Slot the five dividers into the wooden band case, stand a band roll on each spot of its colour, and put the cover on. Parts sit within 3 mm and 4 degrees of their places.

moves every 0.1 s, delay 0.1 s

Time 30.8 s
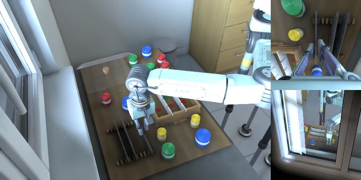C545 R498677374500600500405500467014e587616357

R500518500
R500514500
R500507500
hold
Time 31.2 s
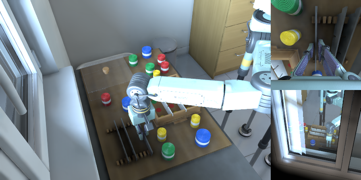C545 R498686374500600500405500467014e587620357

hold
R500500500500500500486
hold
hold
hold
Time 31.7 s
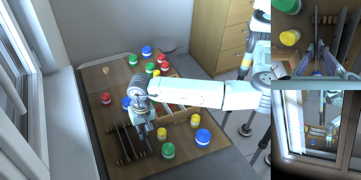C545 R498686374500600500405500467008e587620357

hold
hold
hold
hold
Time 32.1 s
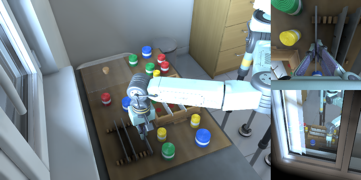C545 R498686374500600500405500467003e587620357

hold
hold
R500486500
R501473500500502500500
R502464502500509499500
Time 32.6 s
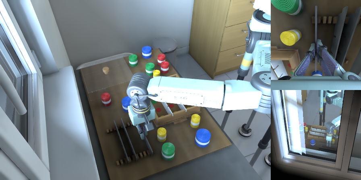C545 R498684374500600500405500467003e587619357

R505463505499518499500
R514470512498528500500
R524481520498534500500e516493495
R529491525499536500500e517501493
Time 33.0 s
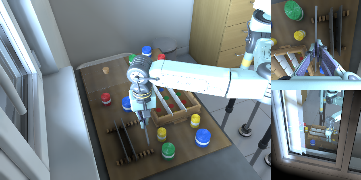C545 R501669377500600498400499493003e589611358

R530498527500537499500
R531500527500537499500
R532500528500537500500
R532501528500537500500
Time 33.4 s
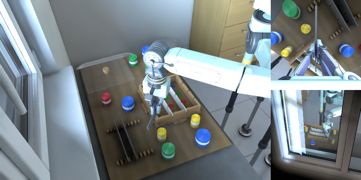C545 R513666388498600497411500546003e598612355

R531501528500537500500
R530502527499536501500
R527503524499532501500
R519509517500522501500
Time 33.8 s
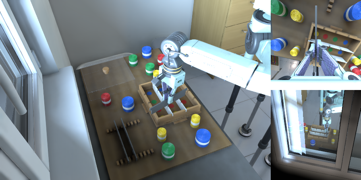C545 R527667400495600497449500586003e605614352

R509513509501509500500
R504510504501503500500
hold
hold
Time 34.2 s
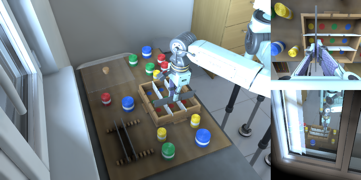C545 R532671405493600498468500595003e607617351

hold
R500501500
R500503500
R499505500
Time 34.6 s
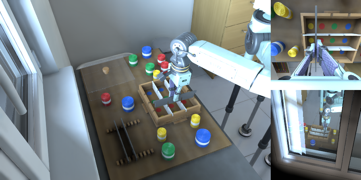C545 R532671405493600498468500595003e607617351

R499505500
R500505500
R500505500
R500505500e498506500
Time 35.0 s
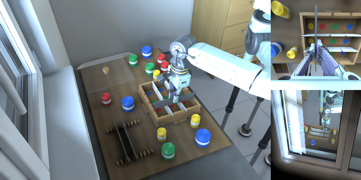C545 R532673405493600498468500595003e607618351

R500505500
R500506500
R501505500
R501505500
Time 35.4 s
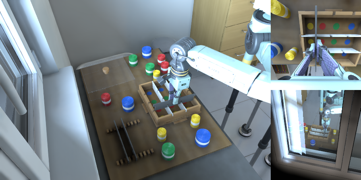C545 R532676405493600498468500595003e607620351

R501505500
R501505501
R501505501500500499500
R500505500500501498500
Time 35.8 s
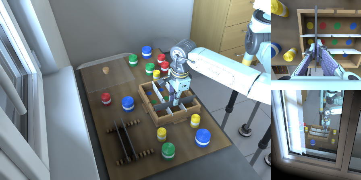C545 R532678406493600498468500595003e607621351

R500506500500500497500
R499506499501500497500
R499505499501500498500
R499505500500500498500
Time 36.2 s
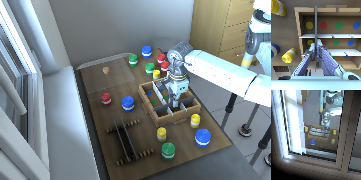C545 R532680405497600499468500595003e606622351

R499505500500500498500
R499505500
R500505500501500499500
R500505500
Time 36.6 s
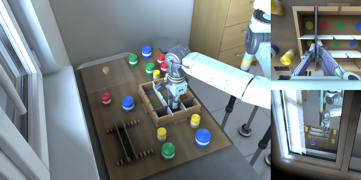C545 R532683405500600500468500595003e604623351

R500504500
R500502500
hold
hold
R500500500
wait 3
R500500500500500500510
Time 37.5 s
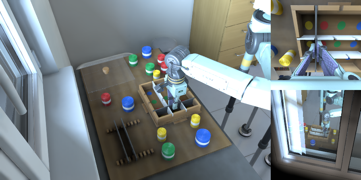C545 R532684405500600500468500595003e604624351

R500500500500500500508
hold
hold
R500495500
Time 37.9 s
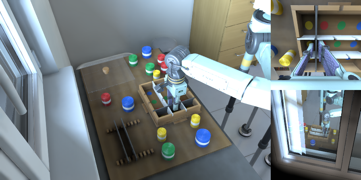C545 R532684405500600500468500595014e604624351

R500484500
R499472499500498500500
R497463498500493500500
R491464493500486500500
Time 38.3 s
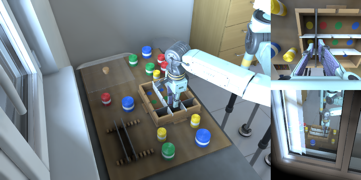C545 R532677405500600500467500594014e604620351

R477474484500476500500
R466487476500468499500
R461497473500465499500
R459500471499463500500
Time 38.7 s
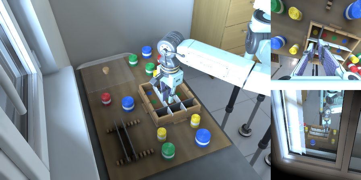C545 R523665399500600500437500578014e601613354

R457500469499462501500e477499508
R457500469499463501500e476500509
R457502470499463501500
R458501471499463501500
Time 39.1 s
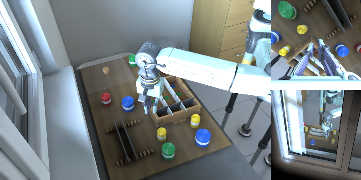C545 R505665385501600501405501533014e590611357

R460501471499465501500
R464501474499469501500
R473501481499477501500
R483501488499485501500
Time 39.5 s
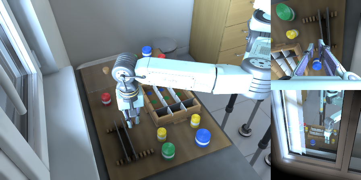C545 R488665373501600501402501481014e577611363

R493501494499493501500
hold
hold
hold
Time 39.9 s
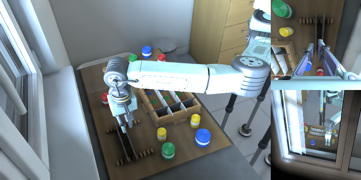C545 R484665369500600500405500468014e574611366

R500510500
R500521499
R500527499
R500528499
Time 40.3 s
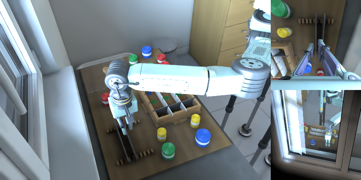C545 R484670369500600500405500468014e574613365

R500527500
R500524500
R500520500
R500515500
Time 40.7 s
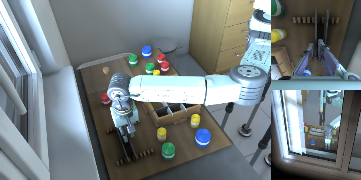C545 R484681369500600500405500468014e574619364

R500509501
hold
hold
R500499499500500500486
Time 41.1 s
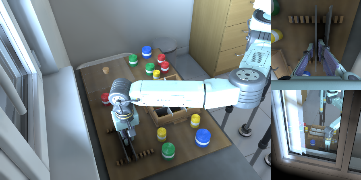C545 R484686369500600500405500468014e574621363

hold
R500500500
hold
hold
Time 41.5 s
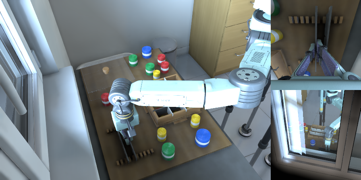C545 R484686369500600500405500468004e574621363

hold
hold
hold
hold
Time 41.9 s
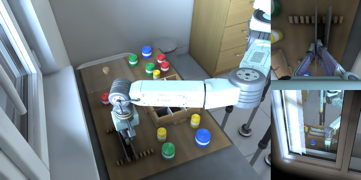C545 R484686369500600500405500468003e574621363

hold
R500488500
R500475500500501500500
R502465502500506499500
R505462505499513499500
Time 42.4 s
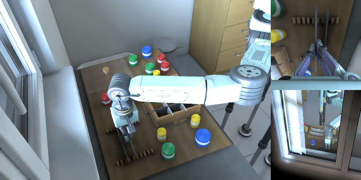C545 R484678369500600500405500470003e574618364

R513470514498520500500
R522480523498526500500
R531490530499530499500
R535497535500532499500e522499488
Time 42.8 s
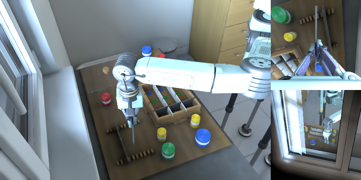C545 R491667377499600497400499502003e579611363

R536500537500533499500e523502488
R536501536500533499500e518502491
R536501537500534499500
R536500537500533500500
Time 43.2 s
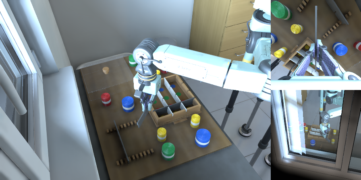C545 R506667393498600496413500550003e588610358

R536500537500533500500
R536501537500533500500
R534502535500532500500
R529503530500527500500
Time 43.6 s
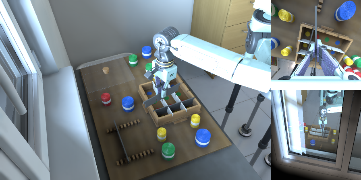C545 R521667409495600496447500585003e595611356

R520509521500518500500
R510513511500508501500
R503510504501502500500
hold
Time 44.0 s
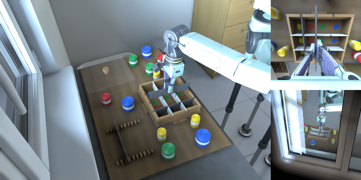C545 R528671417493600497468501595003e596613355

hold
hold
R500502500
R500504500
R500505500
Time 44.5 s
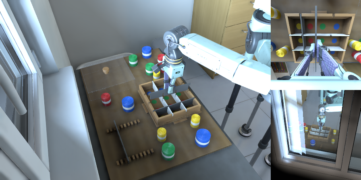C545 R528671417494600498468500595003e596613355

R500505500
R500505500
R500505500
R500505500
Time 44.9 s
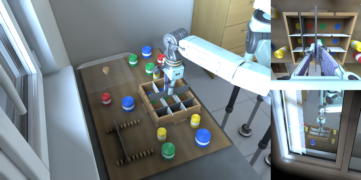C545 R528673417494600498468500595003e596614354

R500505500e499506499
R501505500
R501505500
R501505500
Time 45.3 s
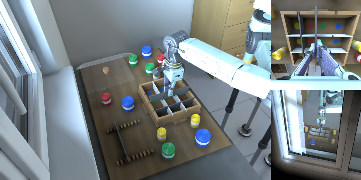C545 R528676417494600498468500595003e596616354

R501505501
R501506501
R501506500500500499500
R500505500501500498500
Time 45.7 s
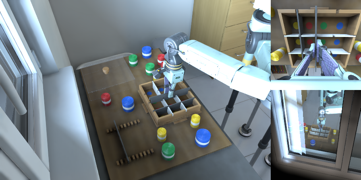C545 R529678417493600498468500595003e596617354

R500505500501500497500
R499506500
R499506500501500498500
R499505500501500498500
